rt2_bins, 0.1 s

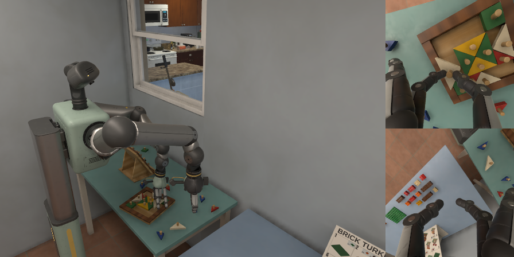R 299 -542 344, 0 -1 -100, 50 87 -1, 24, tips 0 -21 145, 23 103 129, 0 20 147, -23 103 129. L 356 -116 81, -21 -3 -98, 18 98 -7, 10, tips 0 14 145, 23 -94 136, 0 -13 147, -23 -95 136. Base. Camera -247 -1267 1091, 54 73 -41, 80 -59 1

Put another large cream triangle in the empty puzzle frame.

0 128 128 128 128 128 128 206 128 128 128 128 128 128 128 128 128 128 128 128 128 129 123 123 125 130 255 128 128 128 128 128 128 128 128 128 128 128 128 128 128 128
